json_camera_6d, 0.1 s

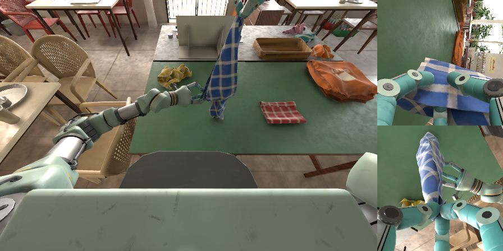R 141 -289 319, -17 48 86, -93 20 -30, 0, tips 0 -9 143, 6 5 141, -5 6 141. L 66 -154 616, 83 -24 51, -2 -91 -40, 20, tips 0 18 146, 15 -9 146, -15 -9 146. Base. Head 0 58. Camera 1389, 0 -53 -85
{"right": {"position": [0.141, -0.289, 0.319], "rotation": [0.315, 0.856, -0.409, -0.934, 0.202, -0.296], "gripper": 0.000, "thumb": [0.000, -0.009, 0.143], "index": [0.006, 0.005, 0.141], "middle": [-0.005, 0.006, 0.141]}, "left": {"position": [0.066, -0.154, 0.616], "rotation": [-0.564, -0.323, 0.760, -0.019, -0.915, -0.403], "gripper": 0.020, "thumb": [0.000, 0.018, 0.146], "index": [0.015, -0.009, 0.146], "middle": [-0.015, -0.009, 0.146]}, "base": [0.000, 0.000, 0.000], "head": [-0.001, 1.012]}

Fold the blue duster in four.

{"right": {"position": [0.140, -0.289, 0.319], "rotation": [0.315, 0.856, -0.409, -0.934, 0.202, -0.296], "gripper": 0.022, "thumb": [0.000, 0.014, 0.127], "index": [-0.018, -0.011, 0.120], "middle": [0.019, -0.011, 0.119]}, "left": {"position": [0.065, -0.154, 0.616], "rotation": [-0.564, -0.323, 0.760, -0.019, -0.915, -0.403], "gripper": 0.010, "thumb": [0.000, 0.016, 0.145], "index": [0.013, -0.008, 0.145], "middle": [-0.014, -0.008, 0.145]}, "base": [0.000, 0.000, 0.000], "head": [-0.003, 1.010]}
